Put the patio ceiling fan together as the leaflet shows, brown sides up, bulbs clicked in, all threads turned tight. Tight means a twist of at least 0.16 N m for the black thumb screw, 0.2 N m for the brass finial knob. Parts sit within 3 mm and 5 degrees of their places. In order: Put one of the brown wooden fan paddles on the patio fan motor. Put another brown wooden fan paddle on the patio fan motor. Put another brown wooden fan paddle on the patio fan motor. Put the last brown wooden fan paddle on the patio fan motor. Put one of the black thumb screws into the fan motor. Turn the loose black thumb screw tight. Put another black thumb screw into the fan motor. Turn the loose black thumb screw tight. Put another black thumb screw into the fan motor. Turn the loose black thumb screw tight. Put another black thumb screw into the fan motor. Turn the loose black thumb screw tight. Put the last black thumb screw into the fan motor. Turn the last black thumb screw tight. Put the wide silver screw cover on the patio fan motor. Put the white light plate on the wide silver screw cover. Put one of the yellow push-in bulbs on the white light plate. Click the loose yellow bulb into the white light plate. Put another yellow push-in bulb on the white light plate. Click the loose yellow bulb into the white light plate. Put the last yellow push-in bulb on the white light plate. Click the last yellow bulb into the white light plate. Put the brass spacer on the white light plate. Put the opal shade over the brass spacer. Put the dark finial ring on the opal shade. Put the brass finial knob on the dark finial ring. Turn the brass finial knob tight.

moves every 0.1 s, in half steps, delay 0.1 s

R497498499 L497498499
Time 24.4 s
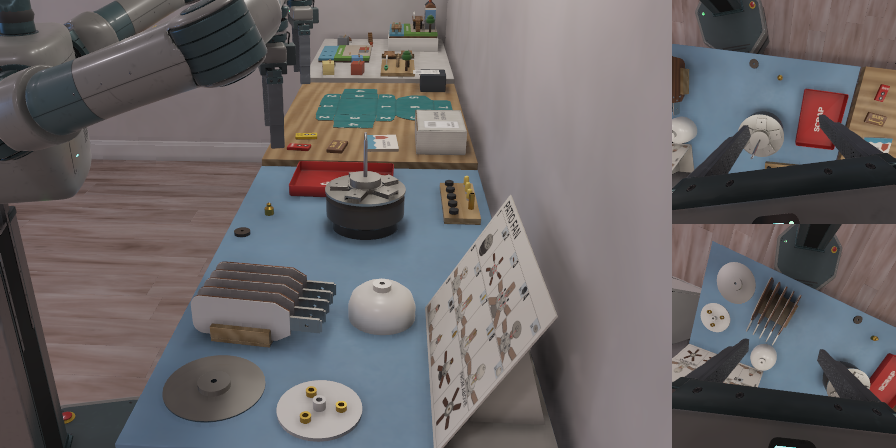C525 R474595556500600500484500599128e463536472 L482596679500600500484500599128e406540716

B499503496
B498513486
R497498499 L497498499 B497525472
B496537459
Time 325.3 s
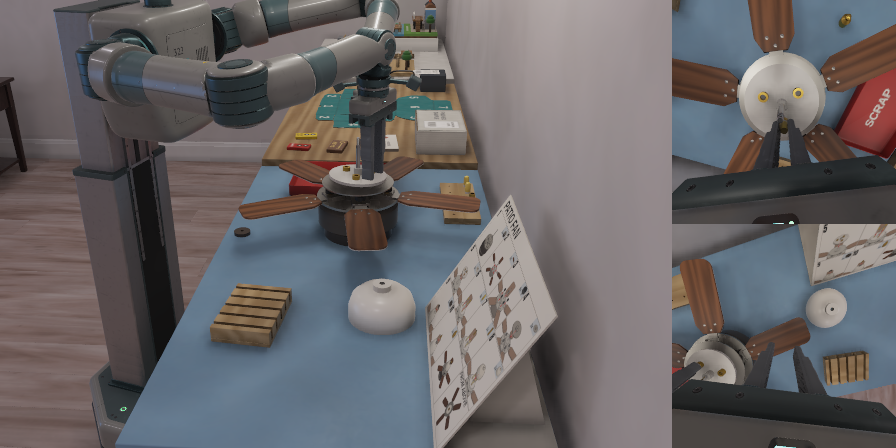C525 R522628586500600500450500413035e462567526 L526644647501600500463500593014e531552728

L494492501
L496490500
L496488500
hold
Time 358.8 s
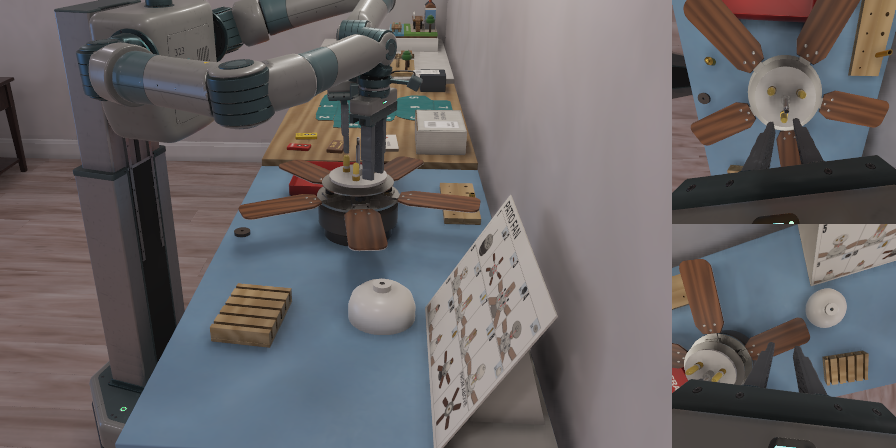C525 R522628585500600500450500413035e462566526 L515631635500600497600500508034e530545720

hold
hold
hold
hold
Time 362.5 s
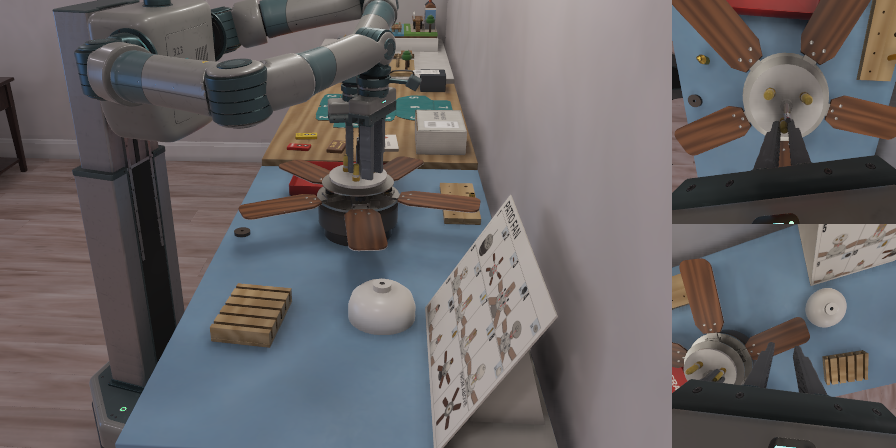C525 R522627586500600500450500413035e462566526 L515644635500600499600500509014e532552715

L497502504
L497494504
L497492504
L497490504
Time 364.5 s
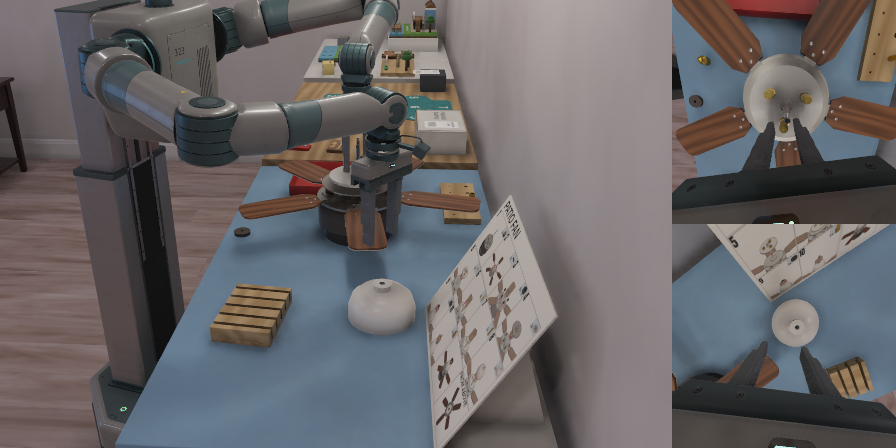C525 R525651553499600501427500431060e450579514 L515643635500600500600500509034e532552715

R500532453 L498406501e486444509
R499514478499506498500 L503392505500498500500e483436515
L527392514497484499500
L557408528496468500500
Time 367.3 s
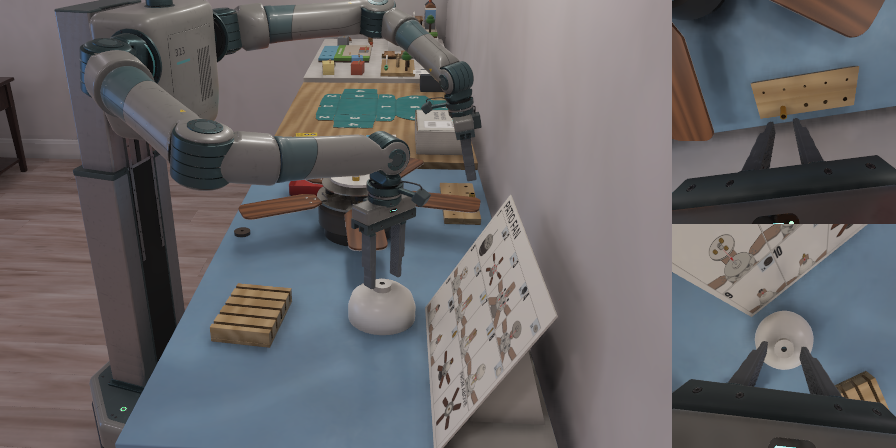C525 R525669544500600501422500437060e446588513 L593663668521598498511500599034e532566735

L515572499
L511562499
L508548498e504530471
L504528500e503518479
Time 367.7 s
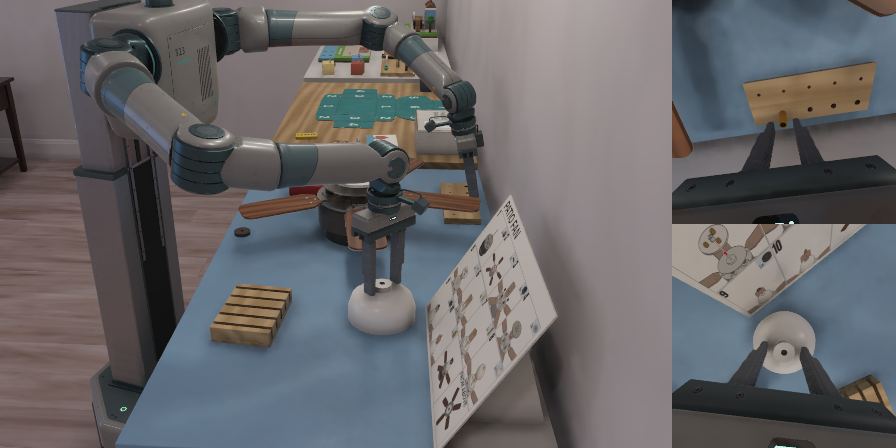C525 R525672544500600500422500437060e446590514 L596675668521598498511500599034e532574731

Re509494505
hold
L498500501
hold
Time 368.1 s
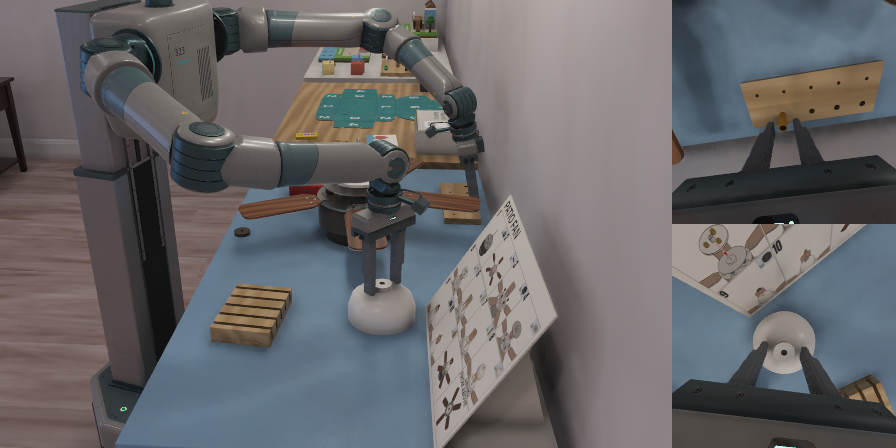C525 R525672544500600500422500437060e447589513 L597678668521598498511500599034e533575729

hold
hold
R496498502498500501460 L498496501500500500466
R496498502498500501460
R496498502500500500460
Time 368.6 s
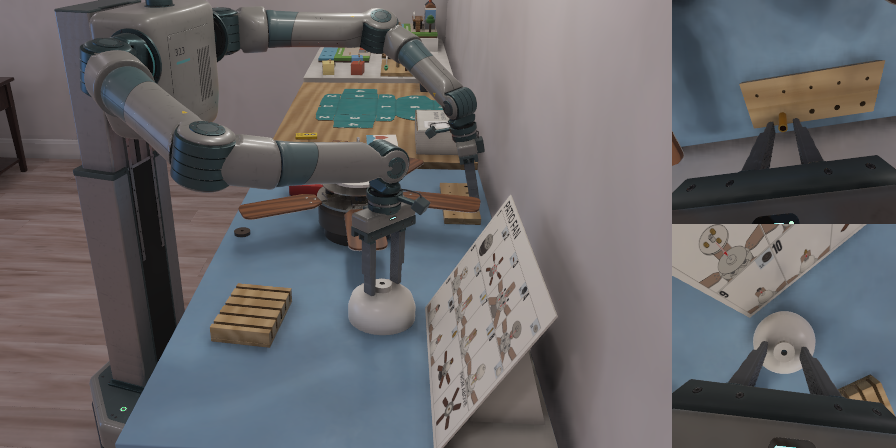C525 R525672544500600500422500437048e447589513 L597678668521598498511500599022e533576729

R498498501500500500490
R497498499500500500490
R498498501500500500490
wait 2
R498494501
R498470501 L496488500
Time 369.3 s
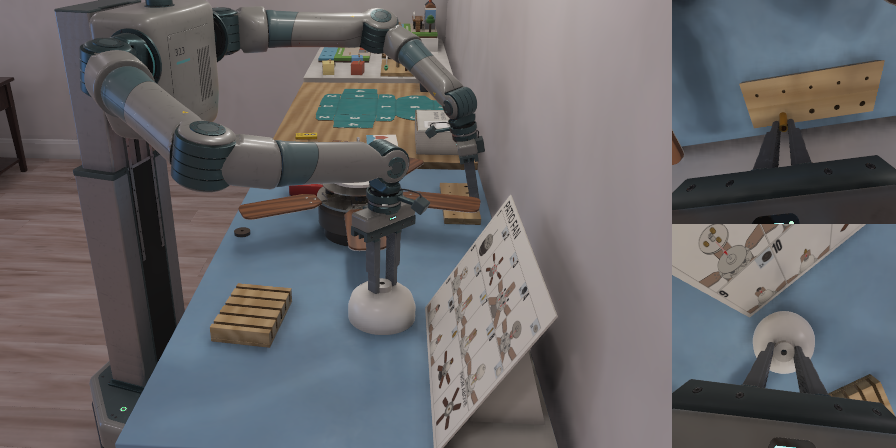C525 R525672544500600500422500437037e447589514 L597678668521598498511500599015e533576729

R498438501 L496476500
R497406504500498500500 L496468502
R496384511500494500500 L496468502
R497368530500486500500 L498476501
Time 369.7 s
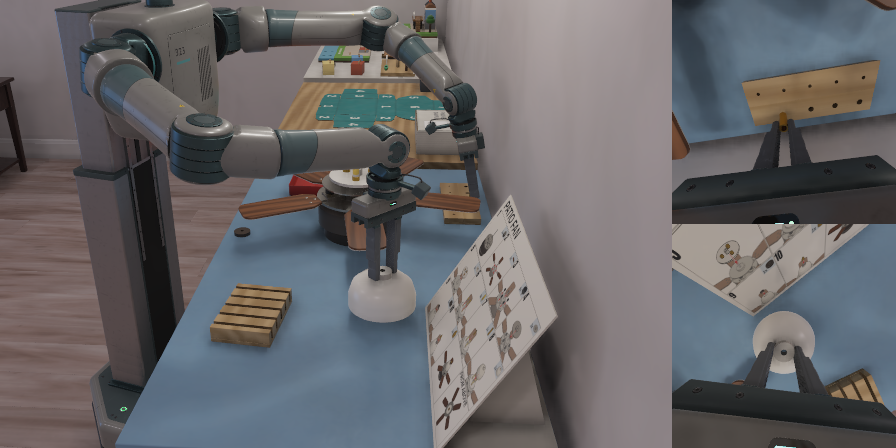C525 R525662544500600500423500436037e446585513 L596675668521598498511500599015e533574730

R498358552500478500500 L498482501
R496360577500466500500 L496466502
R495368597501458502500 L491440500
R493380616501450502500 L479410497500506500500
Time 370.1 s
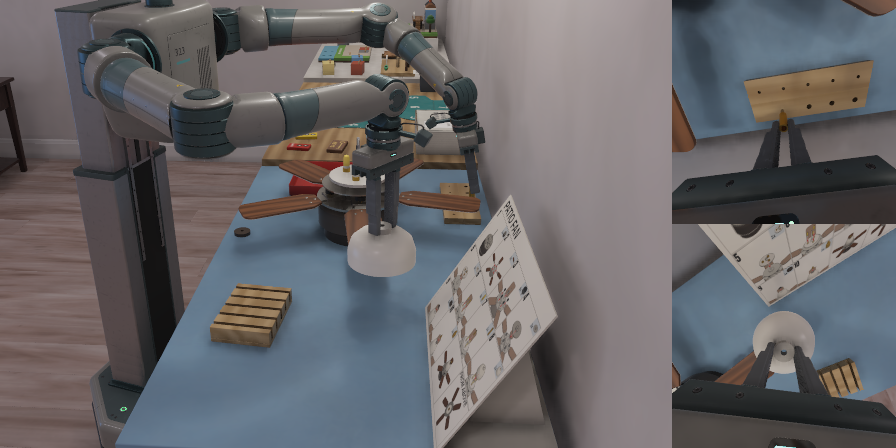C525 R525640553500600500432500426037e448575513 L596671668521598498511500599015e532572731

R491390626500444500500 L461390492500514500500
R491400635500440500500 L432384481501530502500
R490408639500438500500e563446563 L402384471501546502500
R492414643500438500500 L379392464501560502500
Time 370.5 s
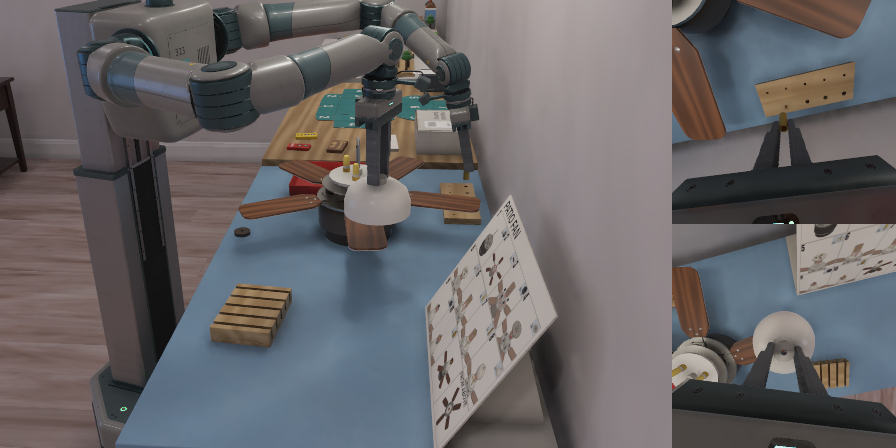C525 R524623574500600500458500409037e456566520 L590654666521598496521500598015e531563736

R493424640500438500500 L365400457501568502500e480440538
R492436623500446500500 L357406455501572502500e481446531
R493452598500456500500 L353412454501574502500e482448524
R493470561501472502500 L350416453501574502500
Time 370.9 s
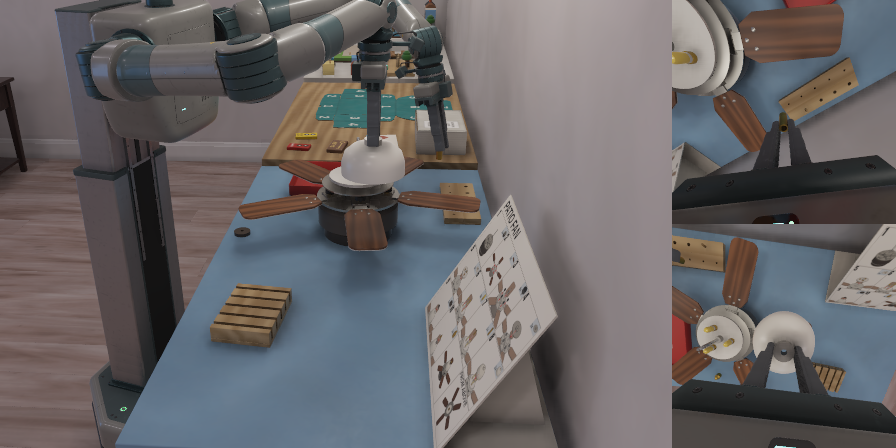C525 R523611596500600499491499400037e466557531 L569637659519598488555499584015e527552743

R497484530 L347418453501576502500
L346420451501576502500
R498496501502498499500 L345422452501578502500
R497498499 L345424452499578503500e494460478
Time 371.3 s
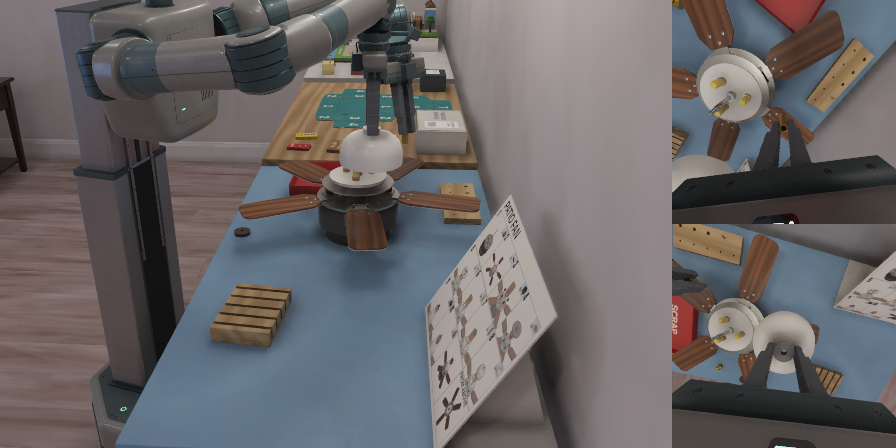C525 R523608601499600500500500400037e470555537 L545624651512598482584499554015e525545746

L351428455499574503500
L372440463501564502500
L400454472501550502500
L438472481
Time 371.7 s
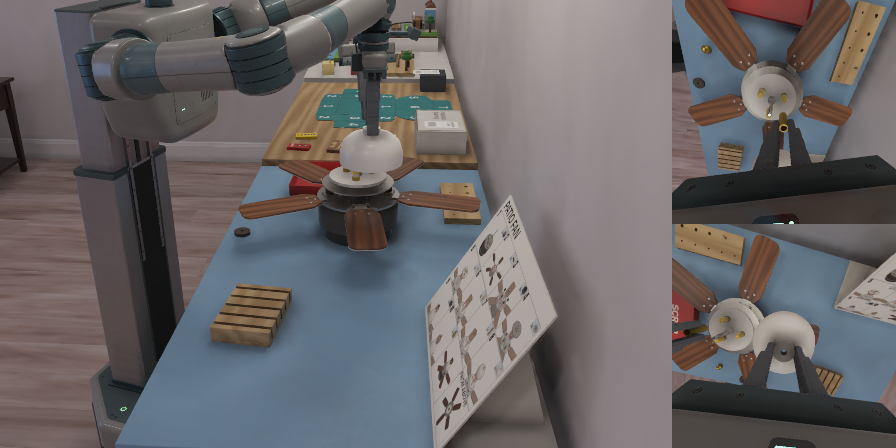C525 R523608601499600500500500400037e470555536 L522613644505598479599499517015e524538743

L468484489499516503500
hold
hold
L496498502500500500500
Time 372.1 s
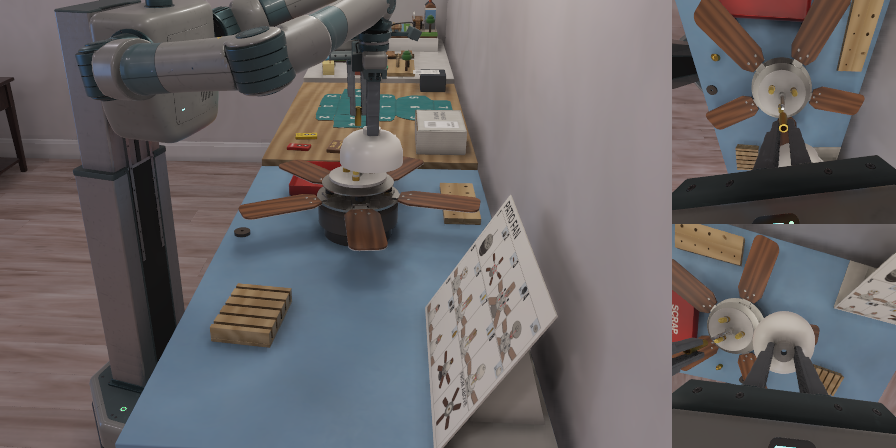C525 R523608601499600500500500400037e470555536 L517611642501598479600500507015e524537740

hold
hold
L497498499
hold
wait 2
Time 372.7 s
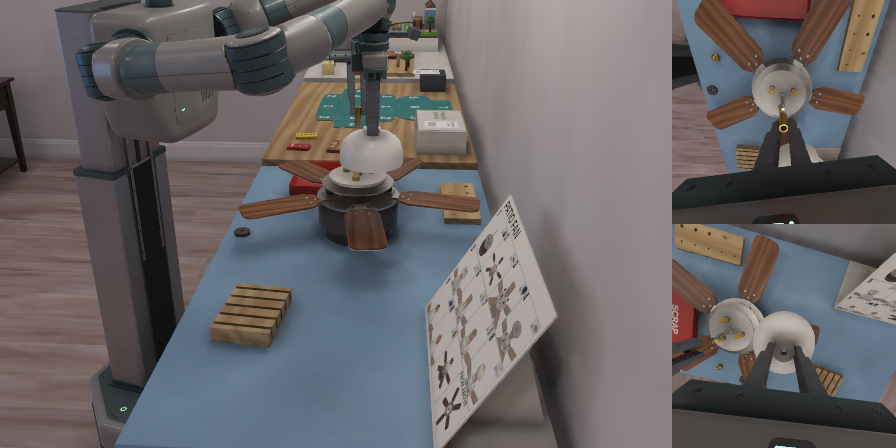C525 R523608601499600500500500400037e470555536 L517611642501598479600500507015e524537740

hold
R496498500 L496498497
hold
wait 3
R497496499 L497510504
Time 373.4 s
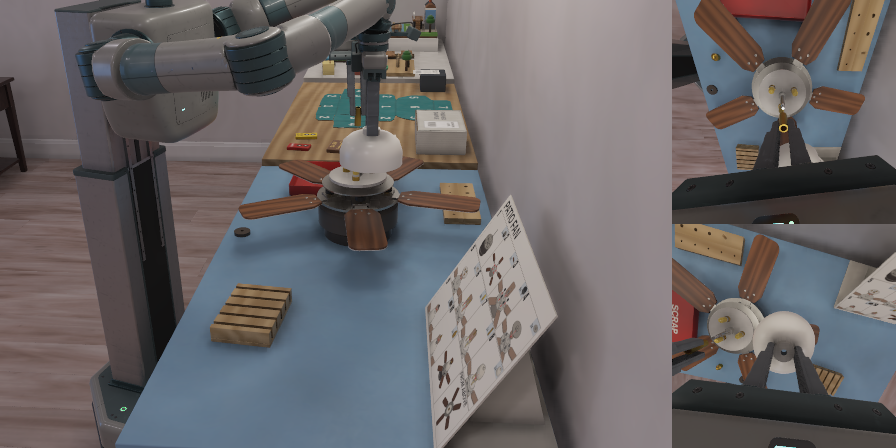C525 R522608601500600500500500400037e470555536 L517611642501598479600500507015e524537740

L497524504
L497534504e506516495
L498538501
L498538501
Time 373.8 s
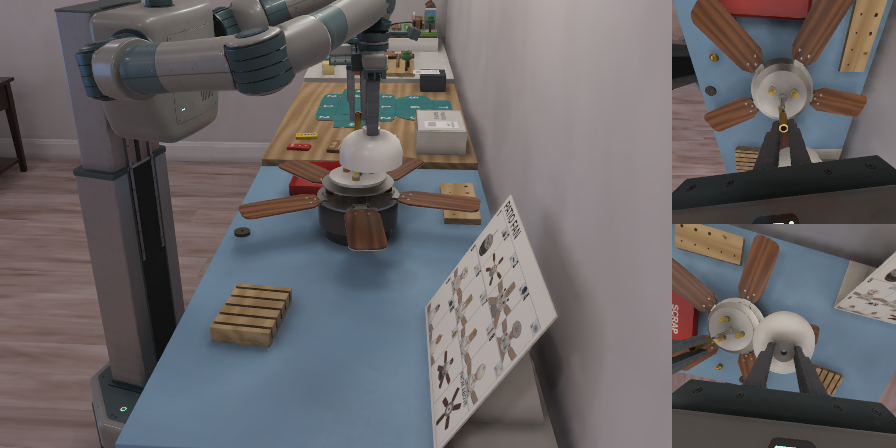C525 R522608601499600500500500400037e470555536 L517615642501598479600500507015e525538740

L498540501
L498538501
L496536502
L496526502
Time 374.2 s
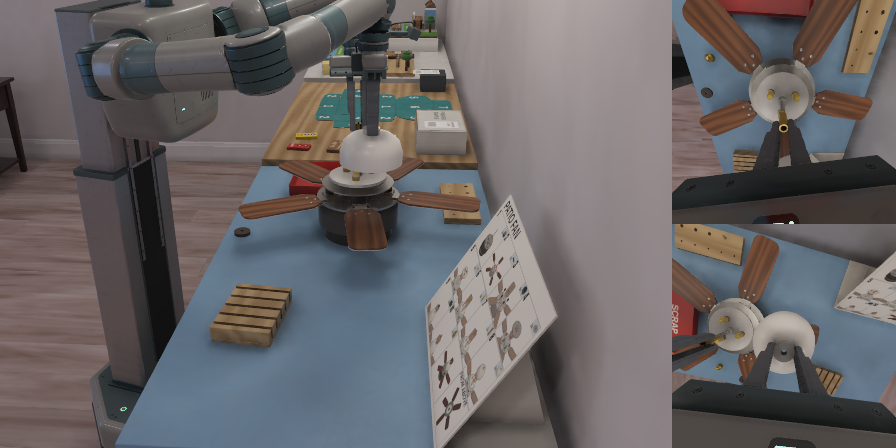C525 R522608601500600500500500400037e470555536 L517621642501598479600500507015e526542740

hold
L497504499502500499500
hold
hold
